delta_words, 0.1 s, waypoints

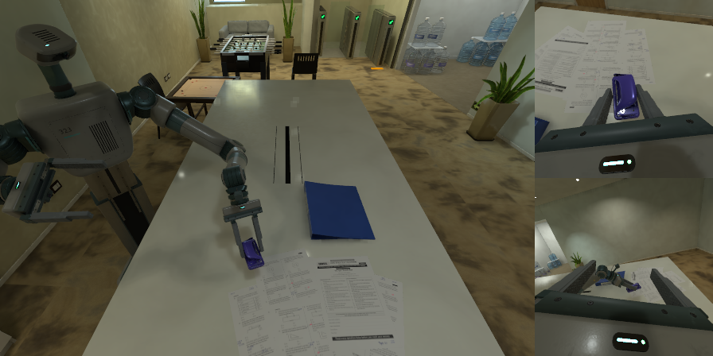R -439 411 452, 99 7 9, 6 36 -93, 128. L -68 737 483, 22 73 -65, -93 -3 -36, 55. Camera 842, -1 65 76, 100 2 0

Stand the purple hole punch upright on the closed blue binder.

R near 1 tipaway 0 L right 41 away 35 ccw 6 close 11
